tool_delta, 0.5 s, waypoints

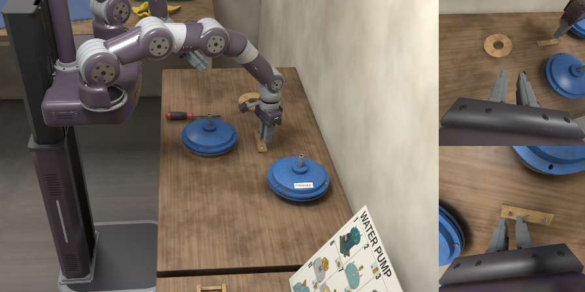R 179 1029 1388, -1 100 0, -44 0 90, 19. L -42 910 1659, 70 69 -19, -27 1 -96, 22. Base. Camera 1080, 1 61 79, 100 -2 0

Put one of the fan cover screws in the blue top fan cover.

R499498525 L500500500 B500500500
